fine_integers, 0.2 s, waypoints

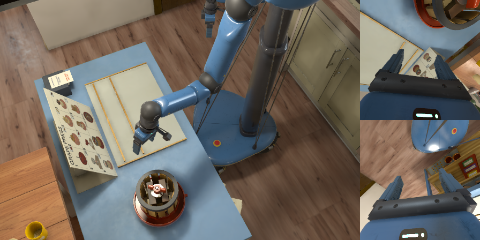R 176 -215 909, 0 0 -100, 0 100 0, 94. L 427 546 1008, 21 12 -97, 54 81 22, 80. Base. Camera 207 1213 2355, 5 -51 -86, -100 -7 -2
17613,-21535,90907,-8,-31411,3,9400,42749,54581,100769,8704,28358,2653,8015,0,0,0

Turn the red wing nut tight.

17625,-21494,90901,-8,-31413,0,9400,43308,53307,100639,8707,28293,2732,8015,-1,2,-3
